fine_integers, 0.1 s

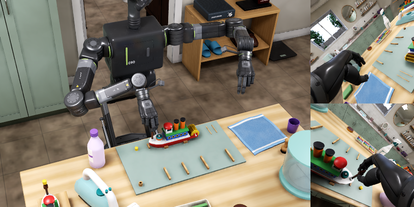R 484 -79 129, 16 0 -99, 99 -1 16, 10, tips 15 33 124, 24 57 126, 7 58 125, -10 43 56, -22 41 51. L 502 354 243, 31 -16 -94, -84 41 -35, 34, tips 15 -22 125, 24 -71 125, 6 -72 125, -10 -41 66, -22 -39 60. Base. Camera 1788 -594 1429, -71 29 -64, 37 93 1
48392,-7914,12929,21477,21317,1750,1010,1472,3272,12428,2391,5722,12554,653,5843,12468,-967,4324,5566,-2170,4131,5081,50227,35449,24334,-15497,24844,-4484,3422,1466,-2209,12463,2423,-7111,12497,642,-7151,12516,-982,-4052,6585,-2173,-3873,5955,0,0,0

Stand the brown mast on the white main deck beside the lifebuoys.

48530,-7877,12750,21770,21594,1332,0,1659,4653,12025,2201,5022,12286,618,5280,12209,-975,4262,5585,-2105,4048,5154,50238,35462,24316,-15503,24846,-4485,3467,1470,-2212,12467,2418,-7183,12494,644,-7175,12494,-991,-4067,6516,-2153,-3875,5962,-2,-10,2
